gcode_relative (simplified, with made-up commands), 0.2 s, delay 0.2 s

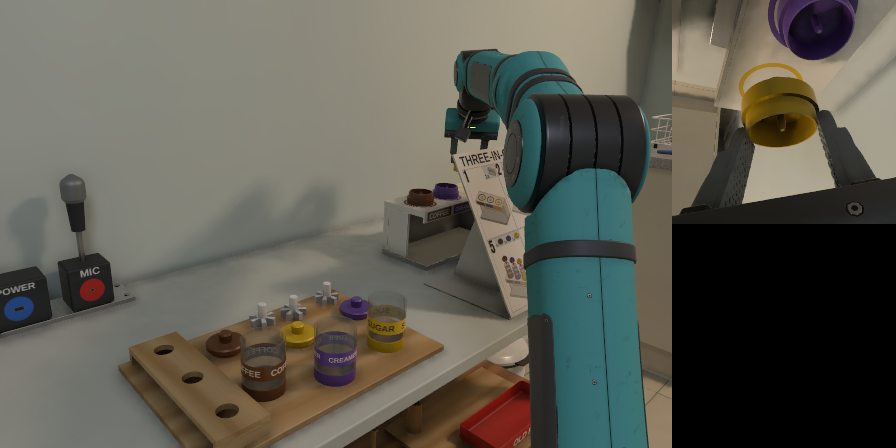R 519 -840 1031, 19 -48 -85, 93 36 0, 50. Camera 114 316 1249, 52 -79 -31, -83 -56 2

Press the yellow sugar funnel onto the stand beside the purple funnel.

G91 G1 X-0.2 Y-3.2 Z-1.6 A0.0 B0.1 C-0.4 S40.0
